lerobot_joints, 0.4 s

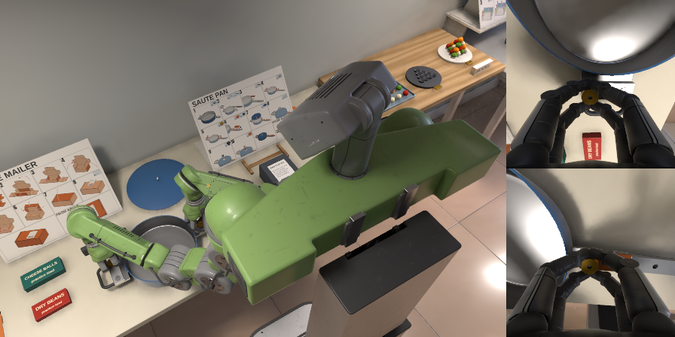R joints -47 22 40 35 140 119 -93, 450 195 884, 0 0 -100, 17 -99 0, 0, tips 19 -7 146, 18 4 145, -18 5 146, -18 -7 146. L joints 39 22 16 70 127 138 90, 466 514 882, 0 0 -100, -100 -3 0, 0, tips 19 4 145, 18 -7 146, -18 -5 145, -18 6 146. Torso joints 755. Base. Camera -282 346 2041, 57 -28 -77, -48 -88 -3
{"right_j1.pos": -46.8, "right_j2.pos": 22.3, "right_j3.pos": 39.6, "right_j4.pos": 34.6, "right_j5.pos": 139.7, "right_j6.pos": 118.7, "right_j7.pos": -92.9, "right_grip.pos": 0, "right_thumb_x.pos": 18.8, "right_thumb_y.pos": -7.4, "right_thumb_z.pos": 145.6, "right_index_x.pos": 18.4, "right_index_y.pos": 4.0, "right_index_z.pos": 144.9, "right_middle_x.pos": -18.4, "right_middle_y.pos": 4.8, "right_middle_z.pos": 146.1, "right_ring_x.pos": -18.4, "right_ring_y.pos": -7.2, "right_ring_z.pos": 145.6, "left_j1.pos": 39.2, "left_j2.pos": 22.2, "left_j3.pos": 15.8, "left_j4.pos": 70.0, "left_j5.pos": 127.3, "left_j6.pos": 138.1, "left_j7.pos": 89.6, "left_grip.pos": 0, "left_thumb_x.pos": 18.7, "left_thumb_y.pos": 4.4, "left_thumb_z.pos": 145.2, "left_index_x.pos": 18.4, "left_index_y.pos": -7.1, "left_index_z.pos": 146.2, "left_middle_x.pos": -18.4, "left_middle_y.pos": -5.5, "left_middle_z.pos": 145.1, "left_ring_x.pos": -18.4, "left_ring_y.pos": 6.0, "left_ring_z.pos": 145.7, "t1.pos": 754.8, "forward.pos": 0.0, "left.pos": 0.0, "turn_left.pos": 0.0}

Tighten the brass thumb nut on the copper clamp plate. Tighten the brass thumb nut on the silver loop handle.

{"right_j1.pos": -46.8, "right_j2.pos": 24.5, "right_j3.pos": 32.7, "right_j4.pos": 41.5, "right_j5.pos": 137.6, "right_j6.pos": 122.0, "right_j7.pos": -38.6, "right_grip.pos": 0, "right_thumb_x.pos": 18.8, "right_thumb_y.pos": 2.8, "right_thumb_z.pos": 141.6, "right_index_x.pos": 18.4, "right_index_y.pos": -7.8, "right_index_z.pos": 139.1, "right_middle_x.pos": -18.4, "right_middle_y.pos": -10.6, "right_middle_z.pos": 138.8, "right_ring_x.pos": -18.4, "right_ring_y.pos": 7.1, "right_ring_z.pos": 139.1, "left_j1.pos": 39.2, "left_j2.pos": 19.3, "left_j3.pos": 22.4, "left_j4.pos": 65.2, "left_j5.pos": 128.6, "left_j6.pos": 136.2, "left_j7.pos": 34.7, "left_grip.pos": 0, "left_thumb_x.pos": 18.6, "left_thumb_y.pos": -4.4, "left_thumb_z.pos": 140.7, "left_index_x.pos": 18.4, "left_index_y.pos": 8.9, "left_index_z.pos": 138.1, "left_middle_x.pos": -18.4, "left_middle_y.pos": 8.0, "left_middle_z.pos": 138.2, "left_ring_x.pos": -18.4, "left_ring_y.pos": -8.3, "left_ring_z.pos": 138.3, "t1.pos": 754.9, "forward.pos": 0.0, "left.pos": -0.1, "turn_left.pos": 0.0}
